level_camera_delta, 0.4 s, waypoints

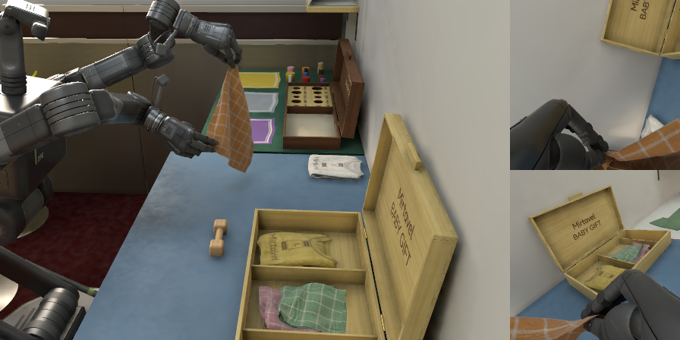R -121 556 1190, 76 57 32, 41 -4 -91, 0, tips 16 43 124, 25 49 125, 6 46 125, -10 43 56, -22 42 51. L -65 375 1333, 45 78 43, -85 23 48, 0, tips 13 -39 125, 23 -47 125, 7 -51 125, -10 -43 55, -22 -42 51. Base. Camera 1561, -1 47 88, 100 1 0

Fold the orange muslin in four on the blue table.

R484488495493492512501t503532483i493483492m499487491r500500500l500500500 L497510513486511511500t504480493i498505497m498508496r500500501l500500500 B500500500
